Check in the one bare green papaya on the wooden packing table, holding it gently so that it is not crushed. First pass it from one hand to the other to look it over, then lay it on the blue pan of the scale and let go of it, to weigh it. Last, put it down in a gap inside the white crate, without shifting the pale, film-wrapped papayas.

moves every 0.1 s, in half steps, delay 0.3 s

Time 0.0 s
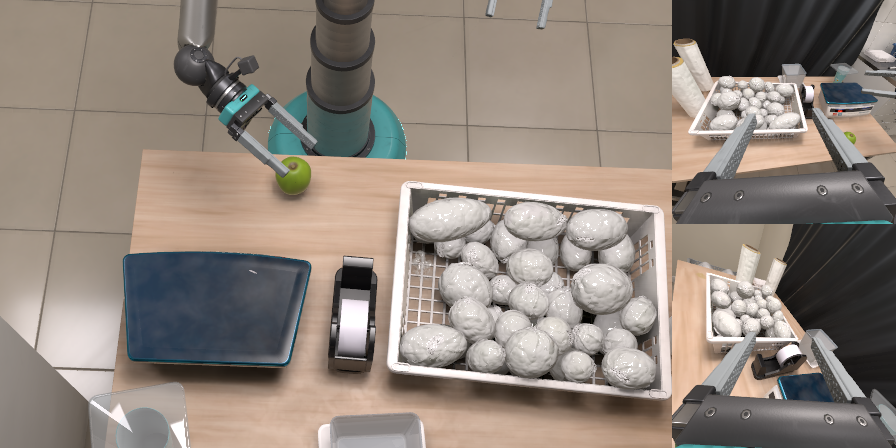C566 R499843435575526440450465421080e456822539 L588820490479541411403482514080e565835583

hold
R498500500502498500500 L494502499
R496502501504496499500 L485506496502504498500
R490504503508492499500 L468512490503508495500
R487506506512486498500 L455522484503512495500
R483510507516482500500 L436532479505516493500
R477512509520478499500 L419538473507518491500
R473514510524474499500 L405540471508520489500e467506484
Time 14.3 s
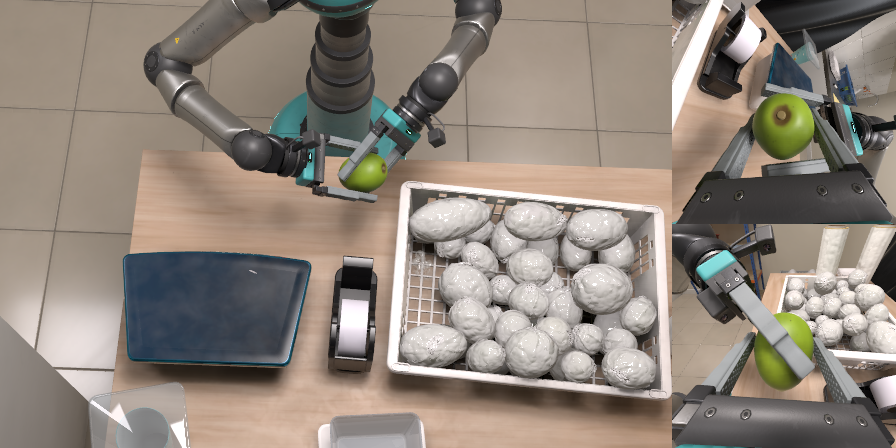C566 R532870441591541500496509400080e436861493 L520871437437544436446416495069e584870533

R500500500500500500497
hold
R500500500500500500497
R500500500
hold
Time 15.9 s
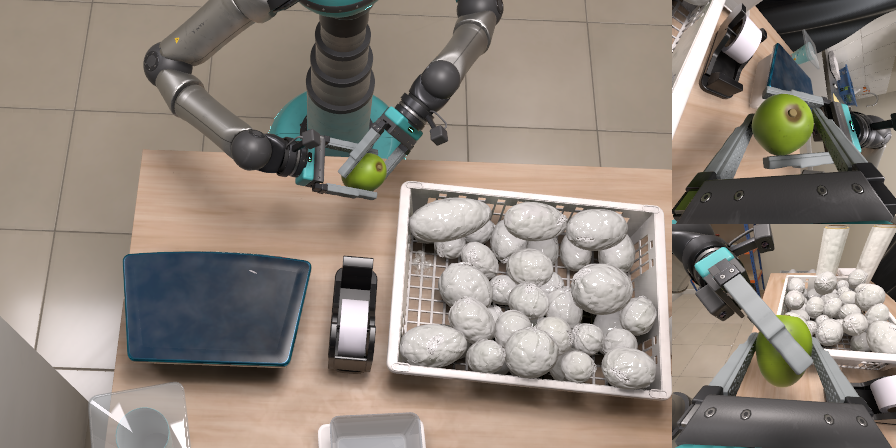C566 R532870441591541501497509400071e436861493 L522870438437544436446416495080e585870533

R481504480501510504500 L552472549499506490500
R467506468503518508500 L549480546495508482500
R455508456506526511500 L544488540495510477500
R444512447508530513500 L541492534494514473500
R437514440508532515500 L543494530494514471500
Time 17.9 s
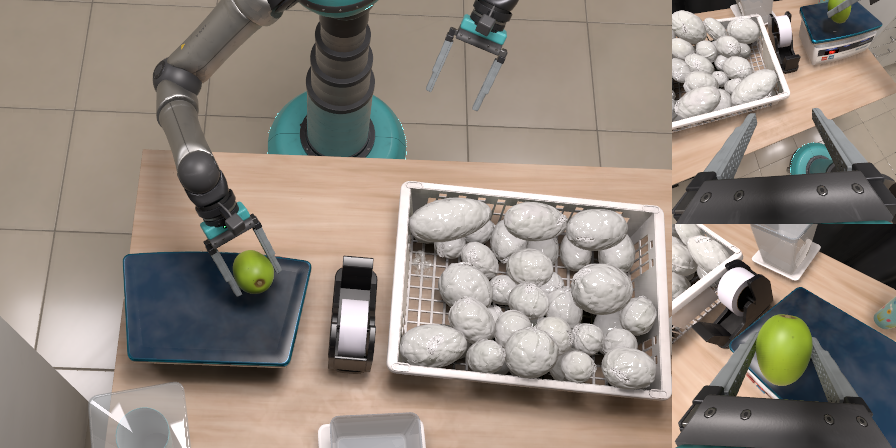C566 R478883392536576446413506452070e440863487 L566859475467574441407486535080e619846560

R479518483503514508500e528514486
R491506493e515506494
hold
hold
L500500500
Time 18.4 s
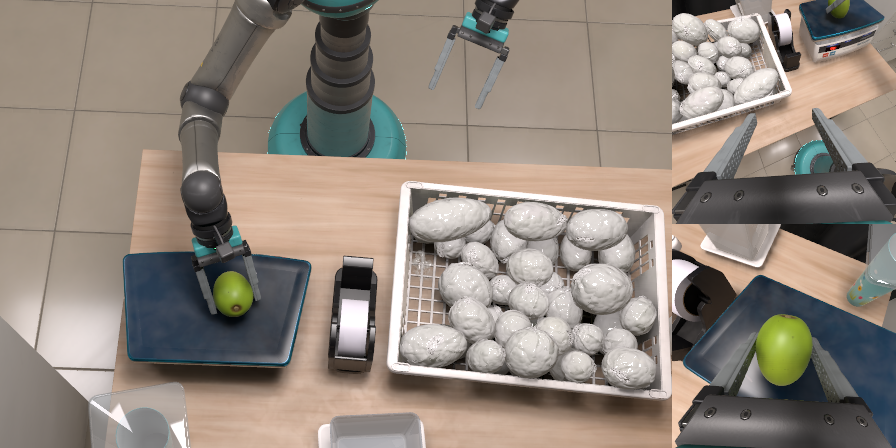C566 R469889385518581444405500469070e452870480 L567859476468574442408488537080e620845561

R500500500
hold
R500504502513500504500
R501510506525500508500e510484458
R499514506527500508500e516484455
R499516508523500507500e512488468
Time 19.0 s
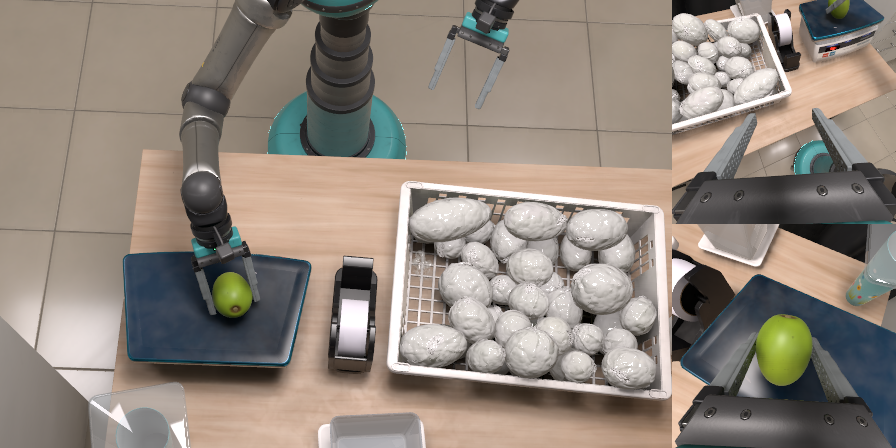C566 R468889385518581445405500469070e453870480 L567858476467574442408488536080e620845561

R500498500496500499500e499504506
hold
hold
hold
hold
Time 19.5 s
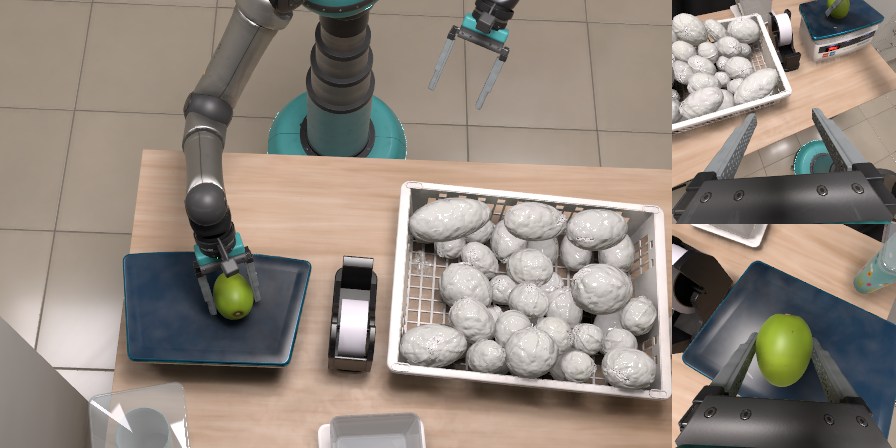C566 R468891386514588455405500469070e454868473 L567859475467574442408488536080e620845561

hold
R500498500500500500510
hold
hold
hold
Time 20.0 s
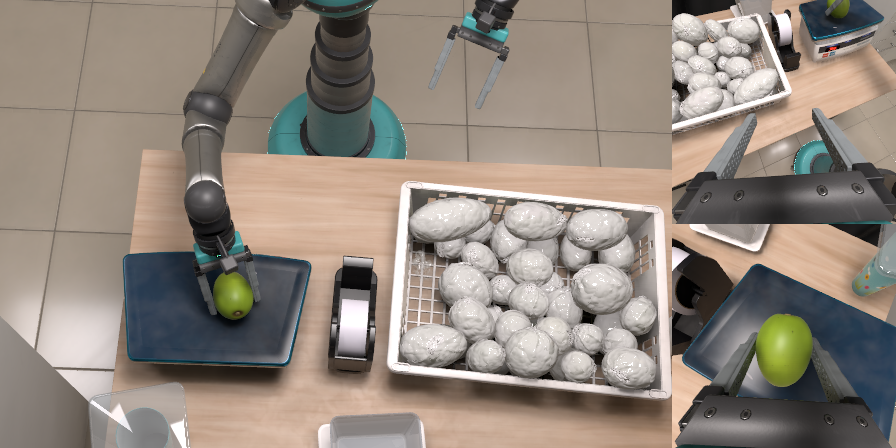C566 R468890385515587454405500469070e454868474 L567858476468574441408488536080e620845561

hold
R499494506496500499500
R496486513492500497500e513516518
R493474521485500496500e528530528
R490462530479500493500e538540537
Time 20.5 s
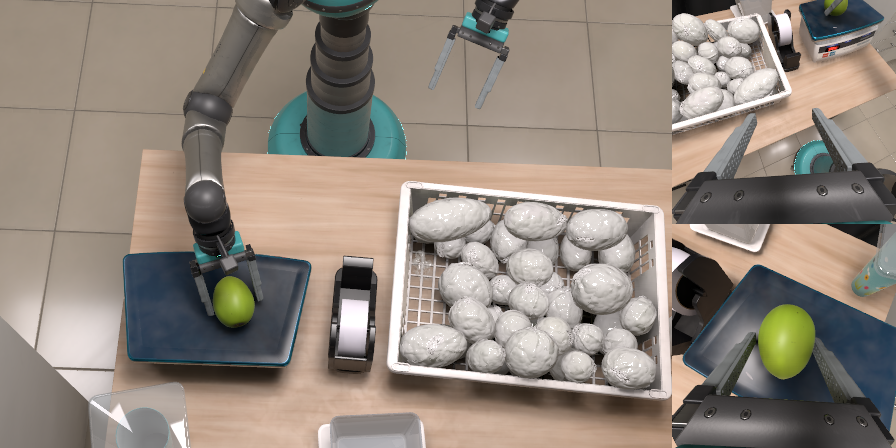C566 R468890385515587453405500469080e454868474 L567858476467574442408488536080e620845561

R489456536475500492500e529536546
R487454538473500492500
R489458534477502493500
R492468525483502494500
R496482513490500497500
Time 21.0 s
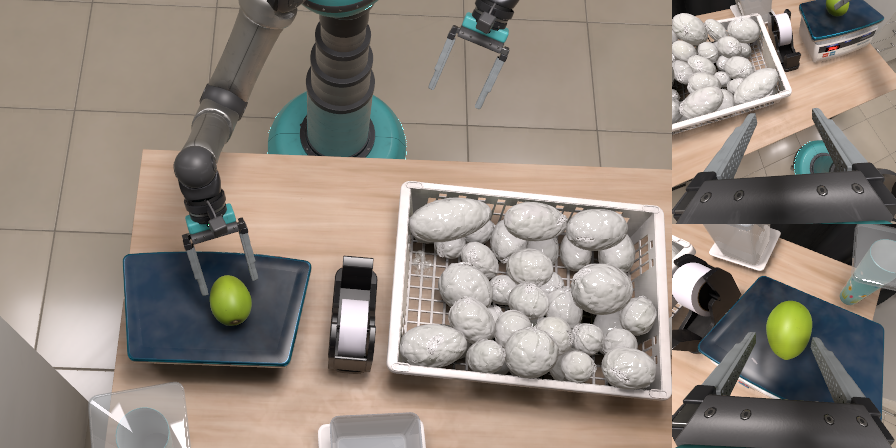C566 R466881393520576438405500469080e460876482 L567858476467574442408488536080e620845561

hold
hold
hold
hold
hold
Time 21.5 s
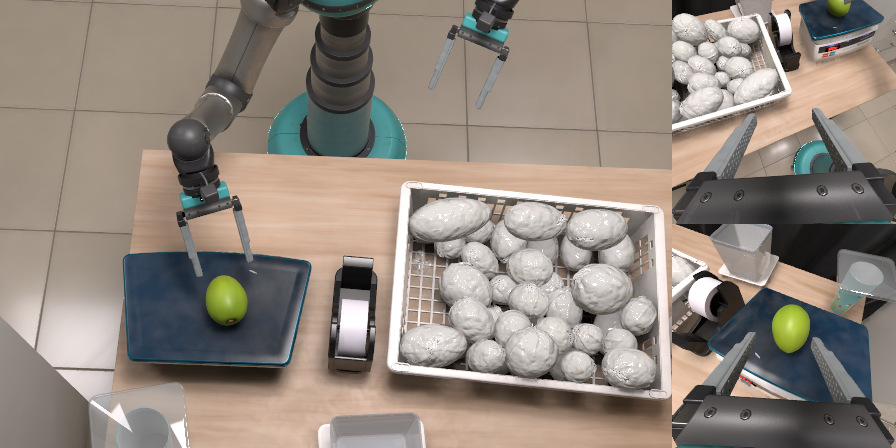C566 R465875398522568430405499470080e462879490 L567858476467574442408488537080e620845561

hold
hold
hold
hold
hold
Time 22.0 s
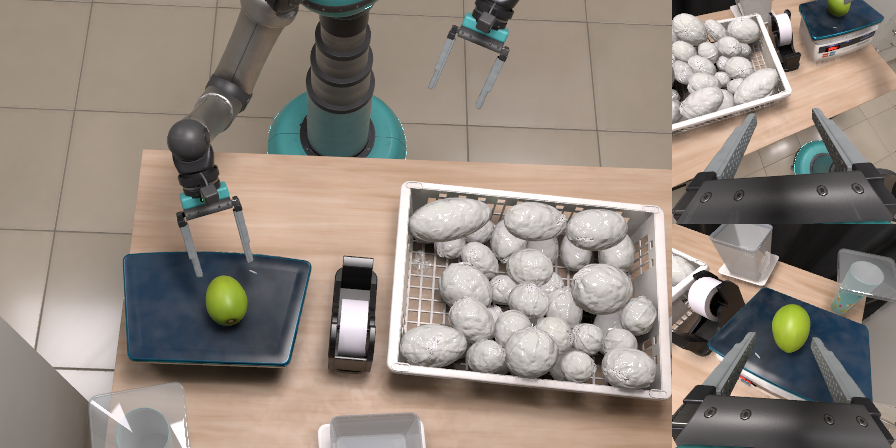C566 R465875398522568430405500470080e462879490 L567858476467574442408488536080e620845561

hold
R495504495500502500500
R490510489500506498500e517504490
R491518479500506498500e532508483
R496524472500506500500e530506484
R503530467e530504482
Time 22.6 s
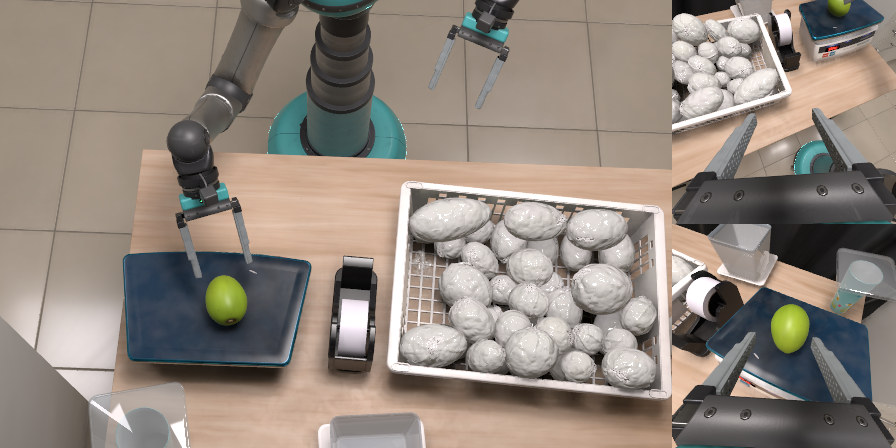C566 R464876397521568430404500471080e462879490 L567858476467574441408488536080e620845561

R507532467e536504481
R509534466e530502484
R509534466
R508528471
R507520477
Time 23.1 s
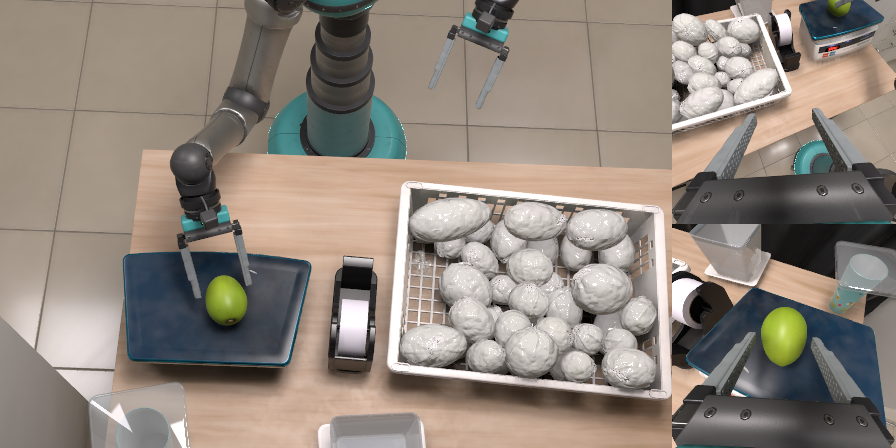C566 R464883389519568429403500474080e471880485 L567858476468574441408488536080e620845561

R504512487
hold
hold
R500500500500500500497
hold
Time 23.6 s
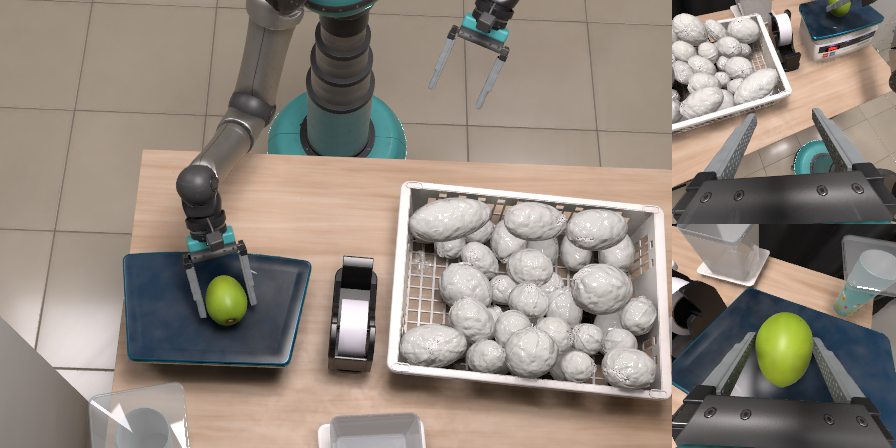C566 R466889383519568429403500474080e474880482 L567858476467574441408488536080e620845561

R500500500500500500497
hold
R500500500500500500497
hold
hold
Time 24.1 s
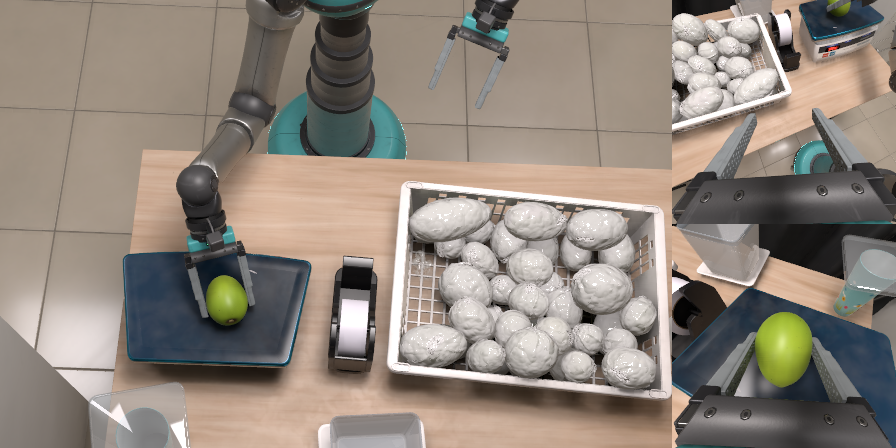C566 R466889383519568429403500474074e474880482 L567858476467574442408488536080e620845561

R500500500500500500497
hold
hold
R504492501499494506500
R510480501496488513500
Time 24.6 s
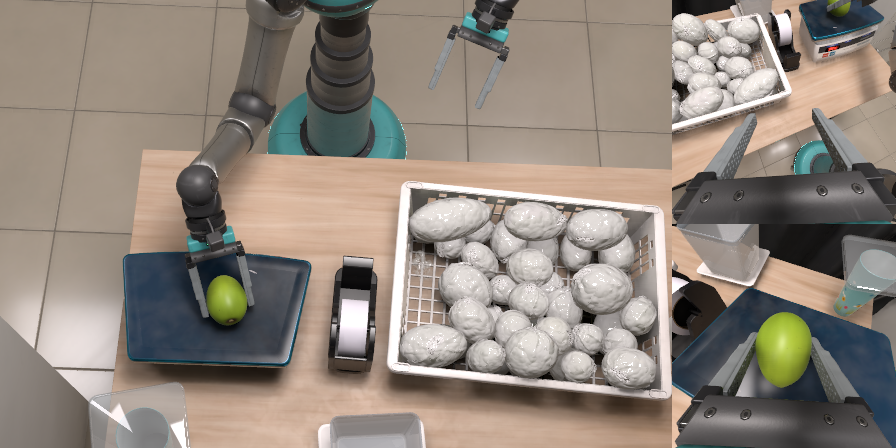C566 R466889383519568429403500474071e474880482 L567858476467574441408488536080e620845561

R520462501493480519500
R531450504494476525500
R549442505494474527500
R566440507494472525500e485488480
R582446508497470525497e488484469
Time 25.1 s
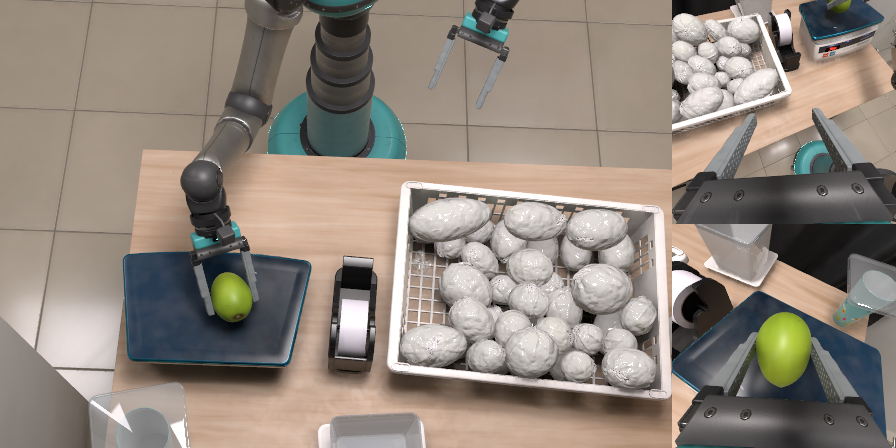C566 R469884383519568429407488464070e472880482 L567858476467574442408488536080e620845561

R592456511501470524500e496480460
R601466512505468521500e506478455
R605476513505468521500e512476454
R607486513505466520500e518478457
R609494513505466520500e524480458
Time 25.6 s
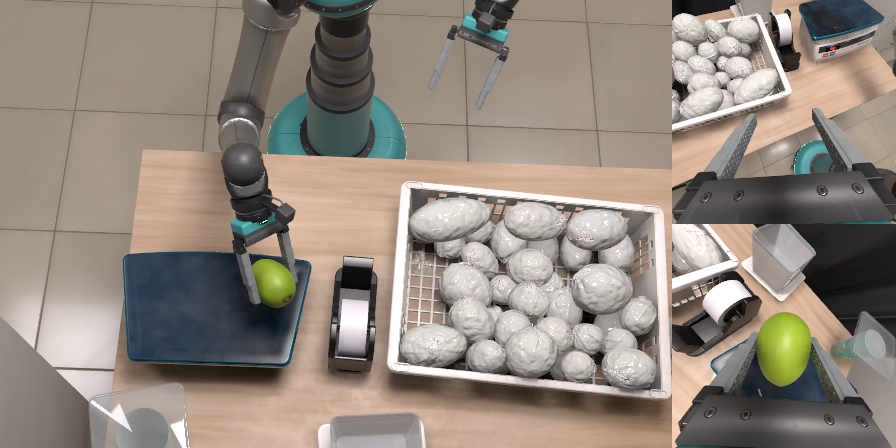C566 R489870386520571433425467442070e469876475 L567858476468574442408488536080e620845561

R609500513505466518500e533480461
R609504515503466518500e539480464
R611504514502464516500e546480465
R611504514502464516500e552478466
R609506515504464516500e558478469
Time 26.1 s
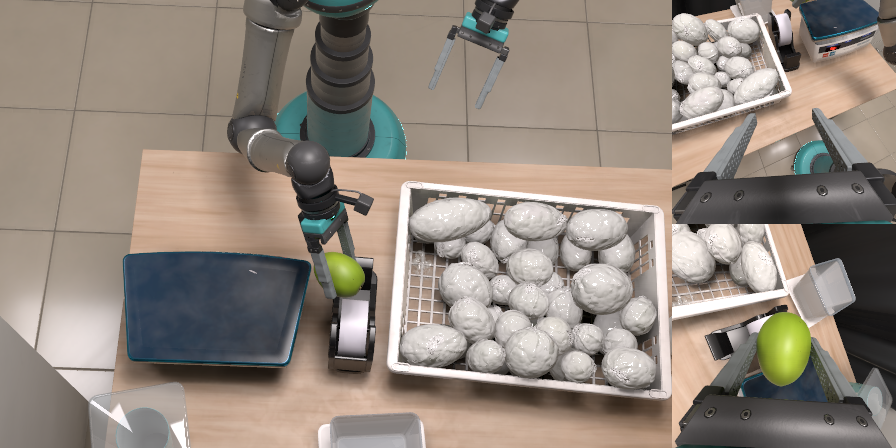C566 R522868389525579444457458420069e477869461 L567858476468574441408488536080e620845561

R607506517502464514500e561476473
R601504516502464512500
R587502514502462512500
R568502510502462512500
R550500509500460512500
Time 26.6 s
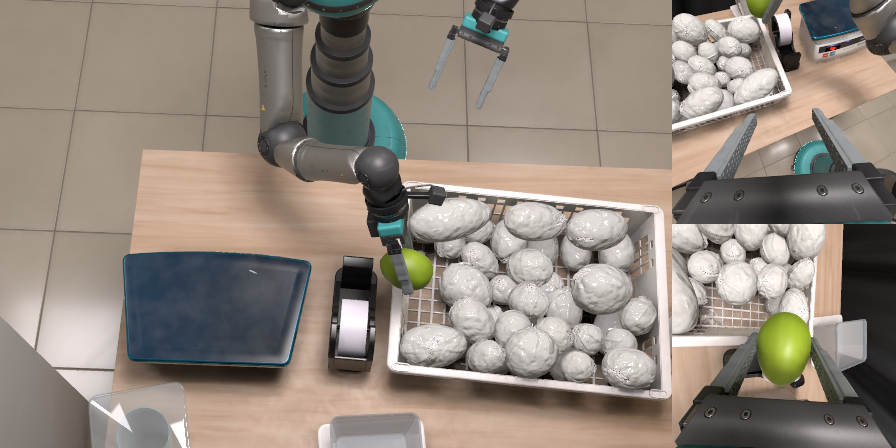C566 R548870393528584455489456411069e489864454 L567859476468574442408488536080e620845561

R527500504490452516500
R508498501481440521500
R498498500474428528500
R498498500470420533500
R500498500468414533500
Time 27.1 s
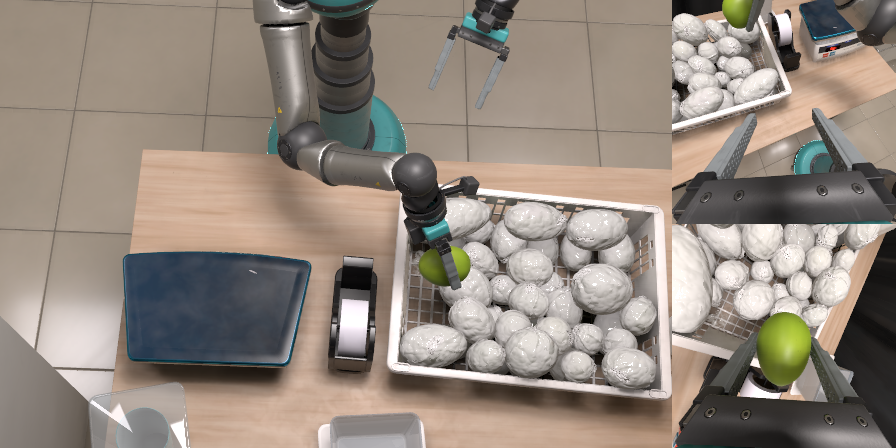C566 R562871395532588464532454417069e498857450 L567858476468574441408488536080e620845561

R500498500470414533500
R498498502469414535500e471470482
R500498500469414535500
R500498500468412533500
R500498500470412533500
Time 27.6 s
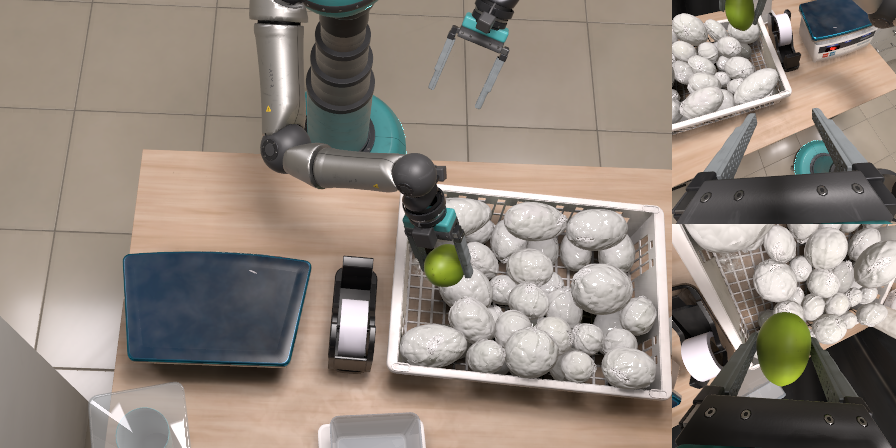C566 R562871395531588464589459478069e491852445 L567858476467574442408488536080e620845561

R498498500468414533500
R500498500468414533500
R500498502469414535500
R500498500469414535500
R500498500468414533500
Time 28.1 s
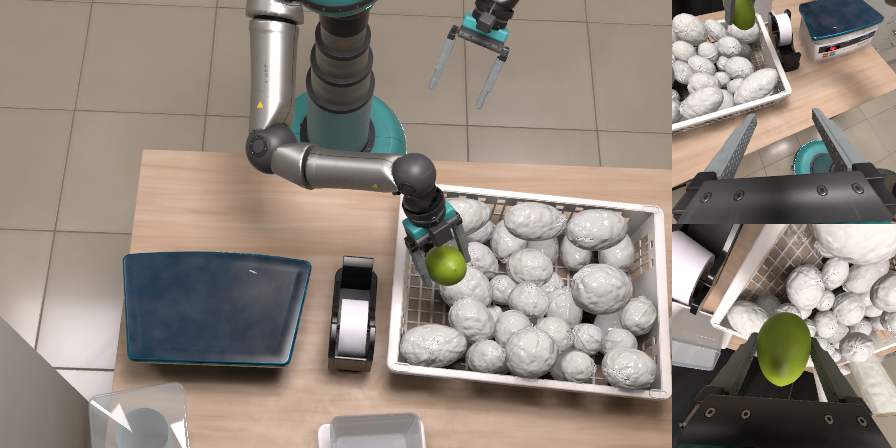C566 R562871395532588464581495559069e486845442 L567859476467574442408488536080e620845561

R498498500470416533500
R500498500474430528500
R500498500481448521500
R500498500490472512500
R500498500496490503500
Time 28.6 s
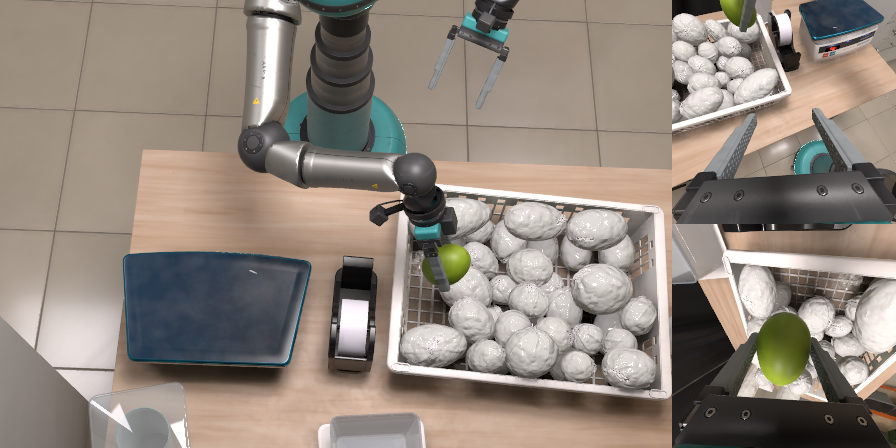C566 R561871395532588464512534593069e483839439 L567858476467574442408488536080e620845561

hold
hold
R498508498498502500500
R495524497
R493546495494504501500
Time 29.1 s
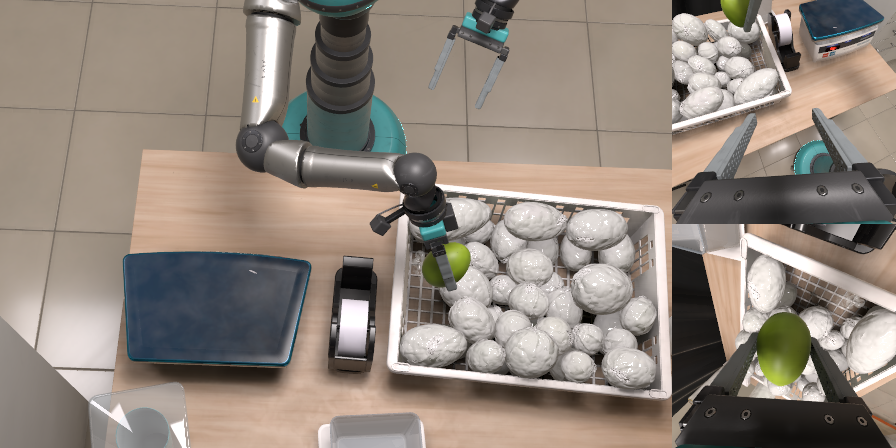C566 R562871395532588464493540591069e482838439 L567858476467574442408488536080e620845561

R493562491492506499500
R493572493492506499500
R493572493492504501500
R495564497494502501500
R498554498
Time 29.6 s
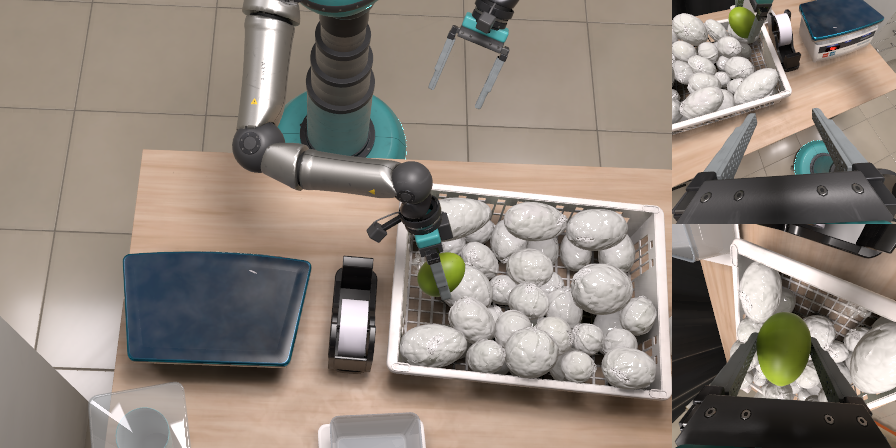C566 R560882393530586459496544589069e480841441 L567858476467574442408488536080e620845561

R498546498498502498500
R500542500
R500534500
R500524502
R498512500
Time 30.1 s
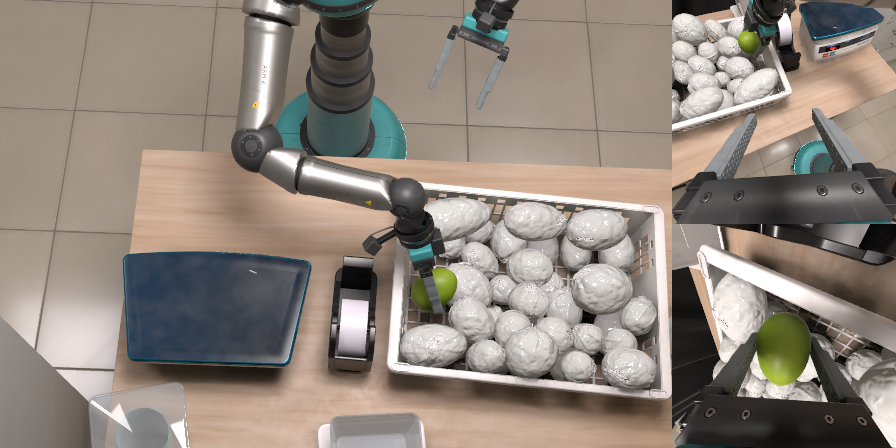C566 R559898392530584455497548588070e479848444 L567858476467574442408488536080e620845561

hold
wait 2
R500500500
R500506500
R498510500
R498510500
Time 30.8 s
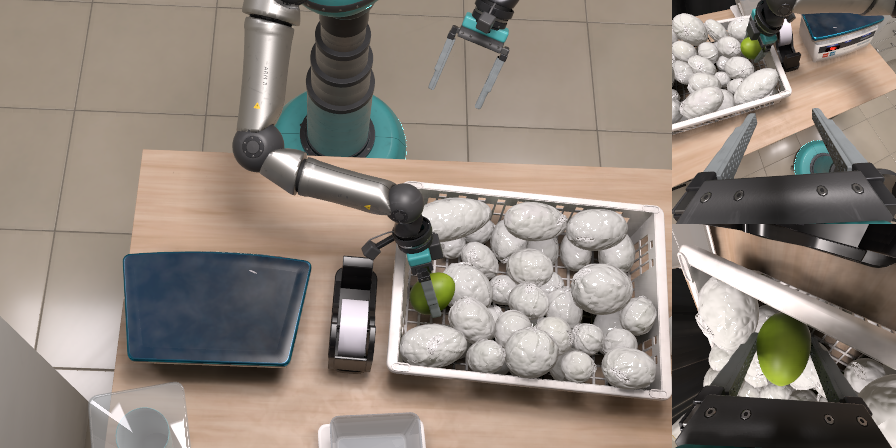C566 R559903392530584455497548588069e479850445 L567858476467574442408488536080e620845561

R498508500
R498508500
R498510500
R498510500
R498510500
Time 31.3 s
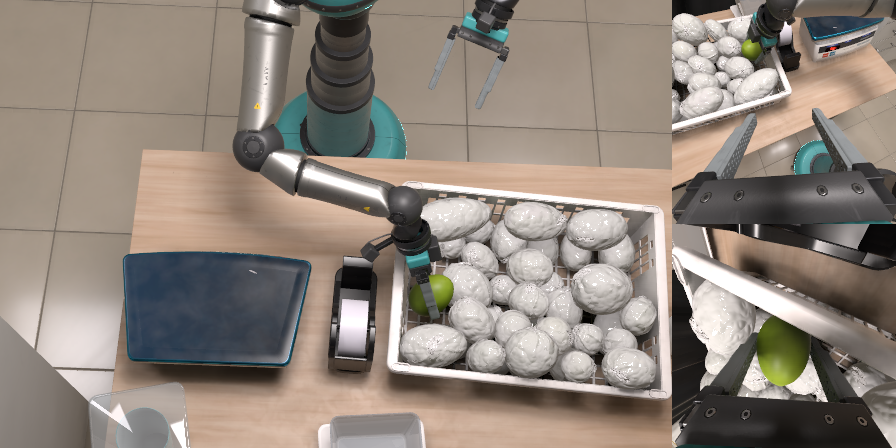C566 R559905392530584455497548588069e479851445 L567858476467574442408488536080e620845561

R498508498
R498510500
R498510500
R498510500
R500510500
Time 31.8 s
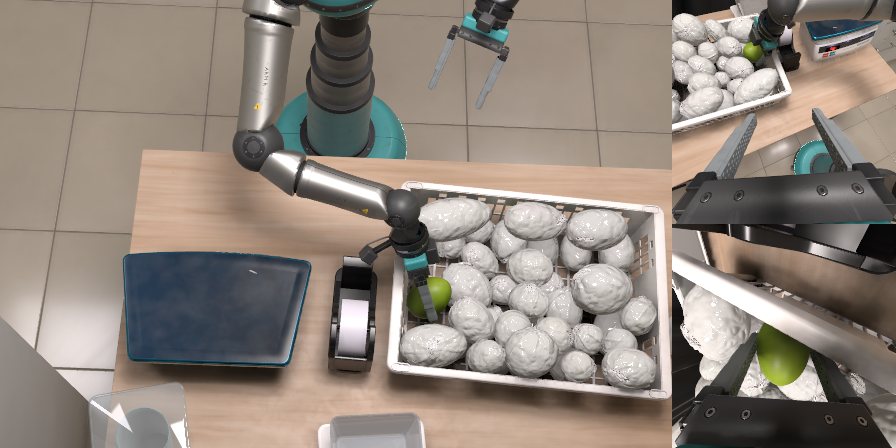C566 R558908392530584455497548588069e479852446 L567858476467574442408488536080e620845561

R500510500
R500498500
R500492502
hold
R500498500
